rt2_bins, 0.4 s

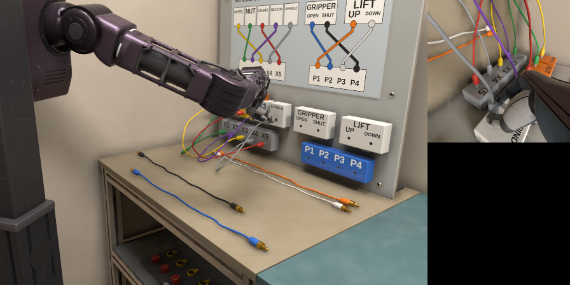R 511 -497 148, 49 -62 -62, 60 75 -28, 4, tips 13 27 104, 14 48 105, 6 38 53, -8 36 47, -18 35 43. Base. Camera -652 -627 408, 93 25 -28, 26 -97 1

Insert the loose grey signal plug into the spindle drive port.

0 133 125 128 128 128 128 255 128 128 128 128 128 128 128 128 128 128 129 127 128 128 128 128 128 128
